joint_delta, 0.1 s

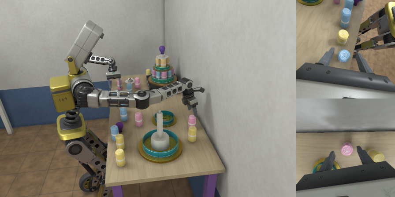R joints 84 27 -74 39 -107 80 14, 662 -309 934, 26 -1 -97, -5 -100 -1, 68. L joints 86 89 -96 117 -55 70 -81, 313 268 929, -10 -63 -77, -99 16 0, 68. Torso joints 387. Base. Camera -13 -1344 1707, 30 82 -48, 93 -37 -5

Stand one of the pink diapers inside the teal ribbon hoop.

R493504499507499492501500 B500500500
